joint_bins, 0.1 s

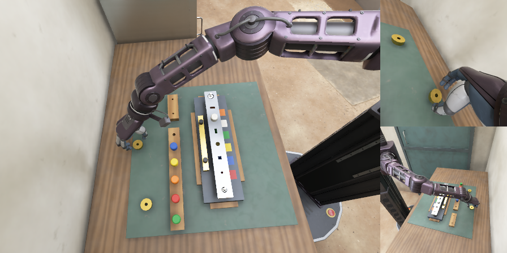R joints 79 57 -103 48 110 -33 -15, 592 -470 41, 0 0 -100, 100 -3 0, 40, tips 13 13 105, 20 66 105, 5 65 105, -8 34 56, -18 33 50. Torso joints 696. Base. Camera 574 -166 599, -24 -40 -89, -82 56 -3

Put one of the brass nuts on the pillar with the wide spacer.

127 127 129 126 129 128 127 127 128 128 128 128 128 128 128 128 128 128 128 128 128 128 128 128 128 128 128
